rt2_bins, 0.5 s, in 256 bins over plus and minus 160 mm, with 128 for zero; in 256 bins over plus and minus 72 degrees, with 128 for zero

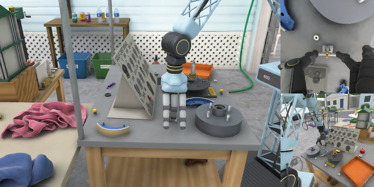R 674 -55 39, 0 0 -100, 43 90 0, 53, tips 0 -39 176, 30 113 167, 0 37 178, -30 112 167. Base. Camera 1135 708 555, -35 -83 -44, -92 39 -1

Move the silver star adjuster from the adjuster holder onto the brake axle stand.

0 63 107 164 128 128 128 192 128 128 128 128 121 132 128 128 128 128 120 133 128 128 128
